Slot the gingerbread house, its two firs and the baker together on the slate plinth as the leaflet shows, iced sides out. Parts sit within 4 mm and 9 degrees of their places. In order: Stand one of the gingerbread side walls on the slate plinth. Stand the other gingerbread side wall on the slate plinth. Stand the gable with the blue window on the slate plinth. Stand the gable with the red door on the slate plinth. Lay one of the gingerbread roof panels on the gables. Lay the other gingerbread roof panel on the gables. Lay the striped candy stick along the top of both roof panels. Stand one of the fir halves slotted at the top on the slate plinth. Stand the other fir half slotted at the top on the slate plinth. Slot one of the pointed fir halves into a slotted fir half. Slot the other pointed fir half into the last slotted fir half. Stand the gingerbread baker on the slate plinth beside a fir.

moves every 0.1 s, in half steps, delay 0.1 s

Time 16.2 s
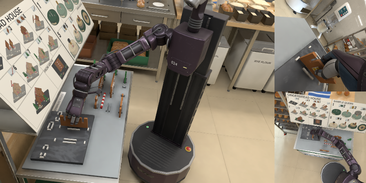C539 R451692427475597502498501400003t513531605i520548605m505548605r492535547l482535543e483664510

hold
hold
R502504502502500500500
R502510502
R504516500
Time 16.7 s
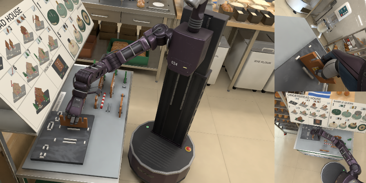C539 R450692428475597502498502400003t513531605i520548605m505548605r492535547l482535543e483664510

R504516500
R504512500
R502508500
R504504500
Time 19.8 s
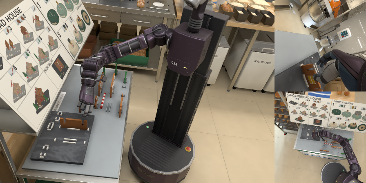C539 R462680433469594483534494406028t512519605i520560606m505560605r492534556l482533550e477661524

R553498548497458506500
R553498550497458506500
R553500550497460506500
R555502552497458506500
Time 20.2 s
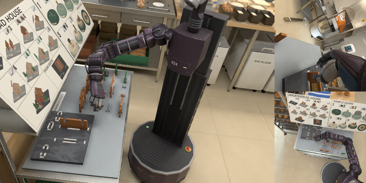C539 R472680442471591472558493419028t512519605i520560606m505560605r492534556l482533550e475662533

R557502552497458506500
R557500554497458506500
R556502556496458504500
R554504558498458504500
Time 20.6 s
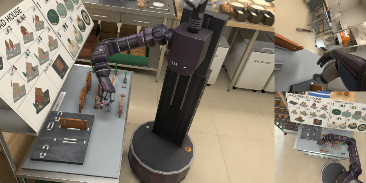C539 R484680453477589461580495441028t512519605i520560606m505560606r492534556l482533550e475661545

R554506558498458504500
R552508558497458506500
R550510560498458504500
R544518561498458504500
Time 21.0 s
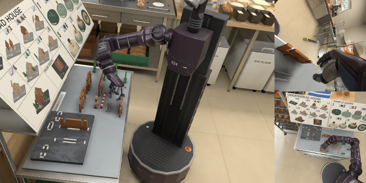C539 R494681464486588454594497465028t512519605i520560606m505560605r492534556l482533550e475660554

R538526560498458504500
R528532553497462506500
R520530542500472504500
R509520527502482504500
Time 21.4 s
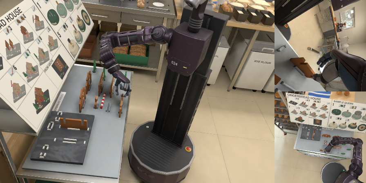C539 R501686474495586450599499488028t512519605i520560606m505560605r492534556l482533550e476658560

R505510513
hold
hold
hold
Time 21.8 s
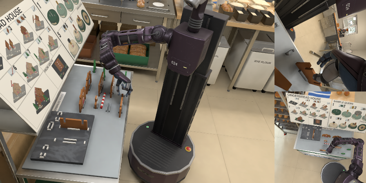C539 R502688477497587450600501496028t512519605i520560606m505560605r492534556l482533550e476658562

hold
hold
R500500498
hold
hold
R502500498
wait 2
R499514490t500505500i500494500m500494500
R498526482
R498534478t500505499i500498499m500499499
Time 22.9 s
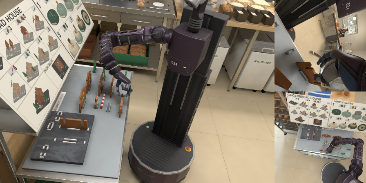C539 R501690476498587450600500496023t512521605i520557606m505557606r492534556l482533550e477660560

R500534478498500500500t501509498i500497499m500497499r500500499l501500499
R500534480t500501500i500499500m500499500r500499500l501500500
R500534480500500500500r500499500
R502528484r500500501
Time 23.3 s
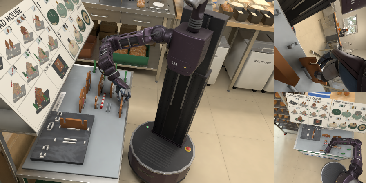C539 R501696472498586450600500496014t513528604i520554605m505554605r492534555l482533549e477664558

R501520488
R503510494r500501500
hold
hold
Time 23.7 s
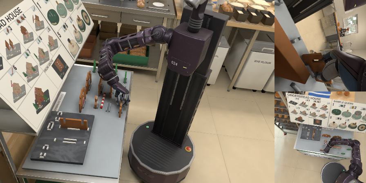C539 R501700470498587450600500496016t512525605i520554605m505554605r492534556l482533550e478667555

Rt500506500i500494500m500495500
hold
Rt500506500i500494500m500495500
Rt500506500i500494500m500495500
Rt500501500i500499500m500495500
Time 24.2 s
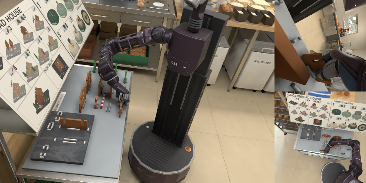C539 R501700470498587450600500496007t512530605i520549606m505550605r492534556l482533550e478667555

hold
Rt501507497i499495498m500498498
Rt501513496i499493498m500498498r500500498l500500498
R502498498t502516494i499493497m500496497
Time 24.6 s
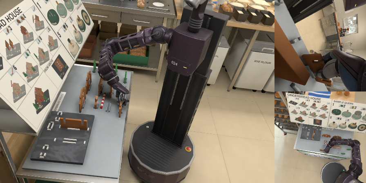C539 R501700470498587450600500496005t513530605i520547606m505547606r492534556l482533550e478667555

R502492498t501514495r500500497
R502484500i498493497l501500498
R502478500t501512496r500500498
R502476500m499494497r500500498l501500498
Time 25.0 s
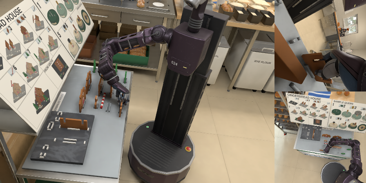C539 R501699470498587450600500496003t513532604i521547606m505548605r492534553l482533548e478666555

R502482500
Rr500500498l500500498
hold
Rr500500498l500500498
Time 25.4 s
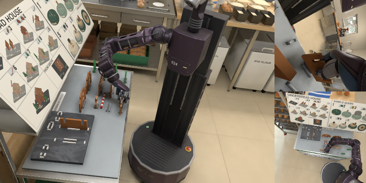C539 R501696470498587450600500496003t512531605i520547606m505548605r492534551l483533546e478665555

hold
R494484485500508502500
R476456463502522504500i498492498r500501498l500501499
R462440444502534504500
R457442433497540506500
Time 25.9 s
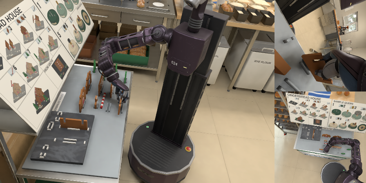C539 R498691466492587451599502487003t512531605i520547606m505548605r492534548l482534543e476664551

R458456427495540506500
R458464425493542505500
R458472423494542503500r499501500l500501500
R460478421494542503500
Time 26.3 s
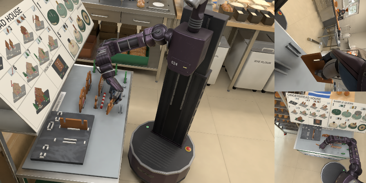C539 R488683452477585453592504461003t512531605i520547606m505548605r492534548l482534543e476664540

R460484423496540504500
R462486423496542504500
R462490425494542501500
R464494428494542499500
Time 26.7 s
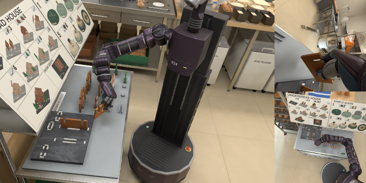C539 R481680439465584458580504441003t512531605i520547606m505548605r491535548l482535543e477664531

R461498431494542499500
R460502437496542500500
R462510446498542500500
R459514449498542498500
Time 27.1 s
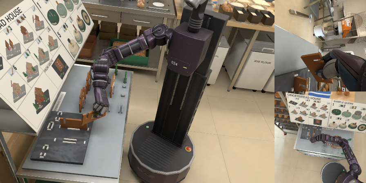C539 R472679425455583468559501419003t512531605i520547606m505548605r491535548l482535543e480664517

R459520453498540498500
R456524457498540498500
R456528461498542496500
R454528463498542496500
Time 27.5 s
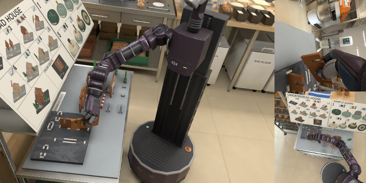C539 R463684417450584481535499406003t512531605i520547606m505548605r491535548l482535543e484664508

R453532465498542496500
R453532465498540498500
R461530472498536498500
R470524481498528500500
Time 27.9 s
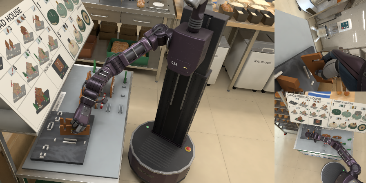C539 R454690410450586494508498400003t512531605i520547606m505548605r491535548l482535543e490662498

R483516490498518500500
R492506495
hold
R502500500500502502500
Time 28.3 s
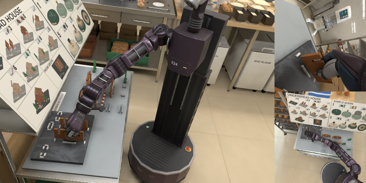C539 R450692408450587499497497400003t512531605i520547606m505548605r491535548l482535543e492661495

hold
hold
R502498500
hold
hold
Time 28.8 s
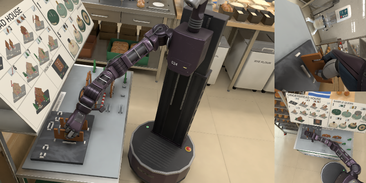C539 R450692408449586499497497400003t512531605i520547606m505548605r491535548l482535543e492661495

Rt502512496i498492496m500495498r500501499
hold
R504498502
R504496502
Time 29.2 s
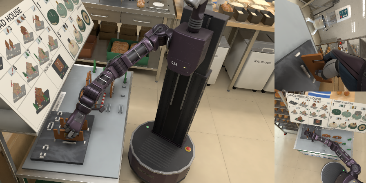C539 R450692408449586499497497400003t512531605i520547605m505548605r491536547l482535543e492661495

hold
hold
hold
R504502502498502500500
R506504503498504502500
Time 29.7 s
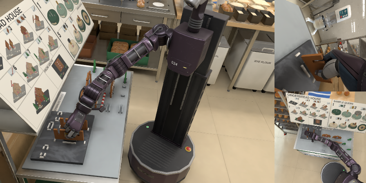C539 R450692408449586499497497400003t512531605i520547605m505548605r491536547l482535543e492662495

R506504503498504502500
hold
hold
hold
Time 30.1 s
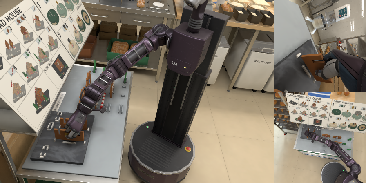C539 R450693409449586499495496400003t512531605i520547605m505548605r491536547l482535543e492663496

R504504502500502502500
R504508500
R504512500
R502510500
R502510500
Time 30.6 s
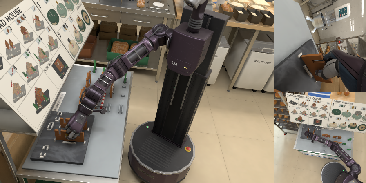C539 R451695409448586499494496400003t512531605i520547605m505548605r491536547l482535543e492664496

R502508500
R504504500
hold
R504502500500500500500
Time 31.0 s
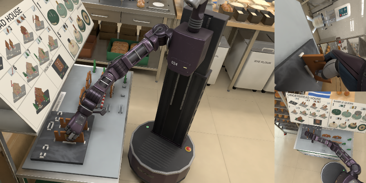C539 R450696409448585499494495400003t511531605i520547605m505548605r491536547l482535543e493664495

hold
Rt504512496i499492498m500494497
R504502502500500504500
R504504502501502510500
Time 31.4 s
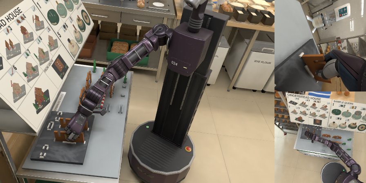C539 R450696409448585499494495400003t511531605i520547606m505548605r491536547l482535543e493664496

R506504501501502510500
R506504501501502508500
hold
hold
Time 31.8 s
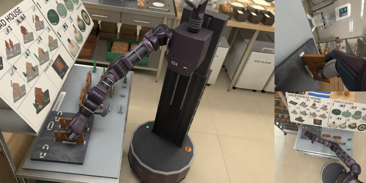C539 R450696408443582500493494400003t512531605i520546606m505548605r491536547l482535543e493665496

hold
R502500502
R500498502
R500500502
R500502500
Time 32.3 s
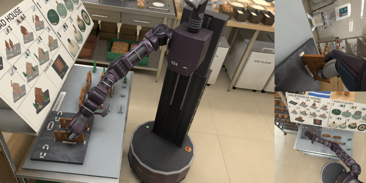C539 R450696409443582500493495400003t512531605i521546606m505548605r491536547l482535543e493665496

R502502500
R504500500
hold
hold
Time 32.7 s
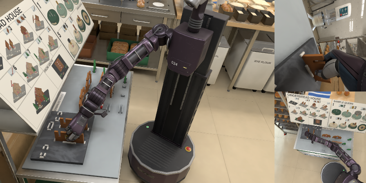C539 R450696409443582500493495400003t512531605i521546606m505548605r491536547l482535543e493665496

R502500500
hold
hold
Rt503509497i498494497m500496498
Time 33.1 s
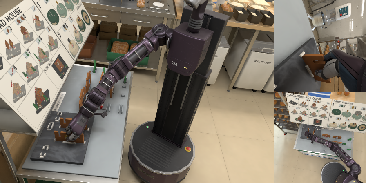C539 R450697408443582500493495400003t512531605i521546606m505548605r491536547l482535543e493665496

Rt501503499i499498499m500499499
Rt500499500i500501500m500501500
Rt500497500i500503500m500503500
Rt500495500i500505500m500505500
Rt500493500i500509500m500508500r500499504l500498502
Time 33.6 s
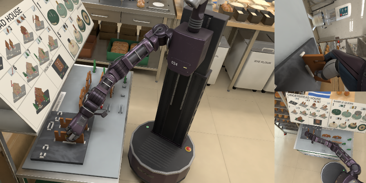C539 R450697408443582500493495400008t512529605i520548606m506550605r491536547l482535543e493665496

Rt500495500i500507500m500504500r500499503l500499502
Rt500498500i500503500r500498506l500498505
Rr500500503
Rr500500503l500500503
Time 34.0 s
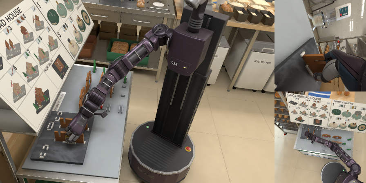C539 R450697408443582500493495400019t512523605i520555606m506555605r491534552l482533547e493665496

R504496500r500500502l501500501
R512484501l501500501
R522470500
R532456501r500500501l500500501
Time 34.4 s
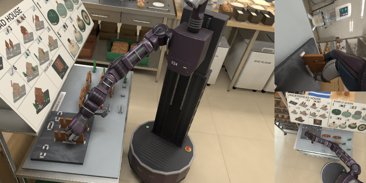C539 R451695408443582500493495400018t512524605i520555606m506555605r491534554l482533549e493665496

R536450500l500500501
R534448504495504493500
R528450505487510487500t500495500i500505500m500505500e489494507
R519458512480516478500
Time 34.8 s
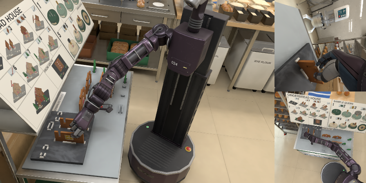C539 R457686409445583499491493401018t512524605i520555606m506555605r491534555l482533550e492665497

R510464515477518473500
R506470519475518471500
R504472521475518471500
R504472523475520473500
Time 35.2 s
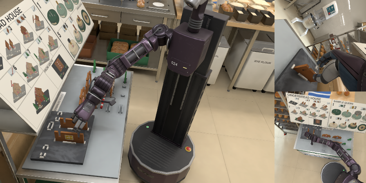C539 R459680411459591491477480405028t512519605i520560606m506559605r491534555l482533550e490666501

R503472525475520473500
R503472526475520473500
R501474526475518473500
R500482518484512482500
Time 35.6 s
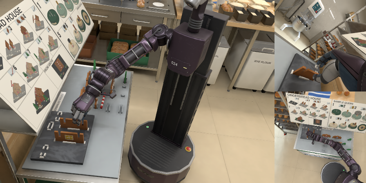C539 R460675415473594481463471412028t512519605i520560606m506560605r491534555l482533550e489669504

hold
hold
R504498500500500500500
R504498500
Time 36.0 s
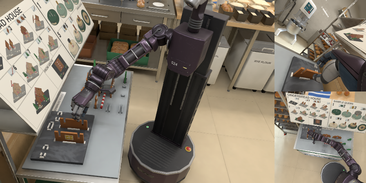C539 R460673417479595475456468416028t512519605i520560606m506560605r491534555l482533550e489671506

B496499497
B486497487
B471494473
B457492461
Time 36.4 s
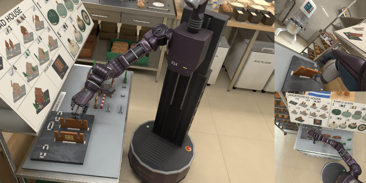C539 R458674422479595476454469417028t512519605i520560606m506560605r491534555l482533550e490671515

B446491451
B442490447
B442490447
B446491452
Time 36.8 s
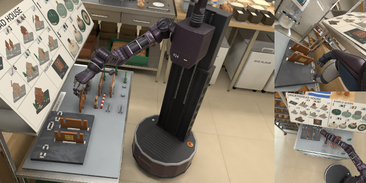C539 R453673464475595479443468425028t512519605i520560606m506560605r491534555l482533550e498671552

B455493460
B469494472
B485497485
hold
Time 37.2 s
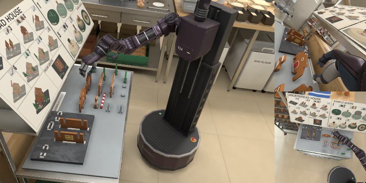C539 R454672495473594481435468431028t512519605i520560606m506560605r491534555l482533550e505671573

hold
hold
hold
hold
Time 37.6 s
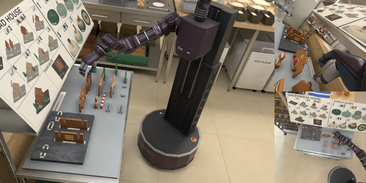C539 R453674494473595482435468431028t512519605i520560606m506560605r491534555l482533550e505671572

hold
hold
hold
hold
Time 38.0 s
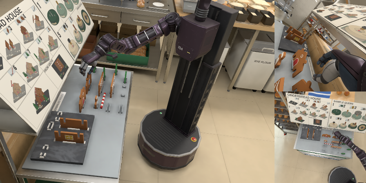C539 R453673494473595482435468431028t512519605i520560606m506560605r491534555l482533550e505671572

R502496514489508493500
R501494526477514486500
R500496536470520481500
R502496536470520481500
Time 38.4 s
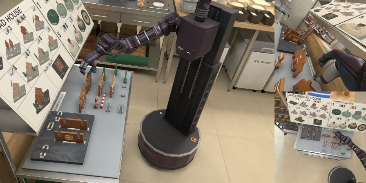C539 R453673497478594474429466438028t512519605i520560606m506560605r491534555l482533550e506674576

R502496536470522481500
R502496534470520481500
R500498536470520481500
R500500536472520481500
